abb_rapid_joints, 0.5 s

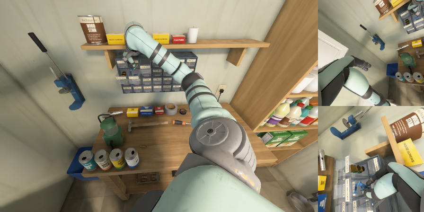R joints 58 67 -19 94 84 -113 55, 545 -417 447, 12 -31 -94, 99 -4 14, 3, tips 13 27 104, 13 48 105, 5 38 53. L joints 144 47 -73 100 -110 121 -135, 281 -9 626, 0 0 -100, -100 0 0, 81, tips 13 10 103, 18 -89 104, 3 -89 105. Torso joints 426. Camera 50 -66 669, 50 -58 -65, -76 -65 0
T_ROB_R: MoveAbsJ [57.6,66.9,-18.9,94.2,84.3,-112.8,55.2], vmax, fine, tool0;
T_ROB_R: g_MoveTo 3.4;
T_ROB_R: Set_thumb [12.8,27.2,104.1];
T_ROB_R: Set_index [13.3,48.3,105.4];
T_ROB_R: Set_middle [5.3,38.2,52.8];
T_ROB_L: MoveAbsJ [144.1,47.4,-73.3,99.8,-109.5,121.3,-135.0], vmax, fine, tool0;
T_ROB_L: g_MoveTo 80.6;
T_ROB_L: Set_thumb [12.7,10.3,103.3];
T_ROB_L: Set_index [17.8,-89.0,104.3];
T_ROB_L: Set_middle [3.4,-89.5,105.3];
Set_torso [426.5];

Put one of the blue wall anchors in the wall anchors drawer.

T_ROB_R: MoveAbsJ [58.5,65.4,-18.5,88.0,80.0,-108.2,48.3], vmax, fine, tool0;
T_ROB_R: g_MoveTo 0.0;
T_ROB_R: Set_thumb [13.7,34.2,102.4];
T_ROB_R: Set_index [15.2,41.0,102.8];
T_ROB_R: Set_middle [5.3,38.2,52.6];
T_ROB_L: MoveAbsJ [144.1,47.5,-73.2,99.9,-109.5,121.3,-135.0], vmax, fine, tool0;
